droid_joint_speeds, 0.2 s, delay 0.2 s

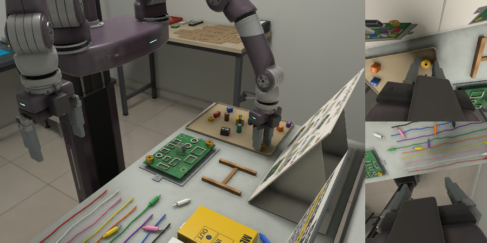R joints 45 13 35 103 0 29 -46, 299 -428 244, 0 1 -100, 0 -100 -1, 94. L joints -9 75 15 58 0 31 -13, 541 113 26, 0 0 -100, -37 -93 0, 35. Torso joints 831. Base. Camera 833 -740 606, -50 71 -50, 82 57 -2

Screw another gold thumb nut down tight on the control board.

[0.00, 0.00, 0.00, 0.00, 0.00, 0.00, 0.00, 0.00, 0.00, 0.00, 0.00, 0.00, 0.00, 0.00, 0.00, 1.00, 0.000, 0.000, 0.000, 0.00]
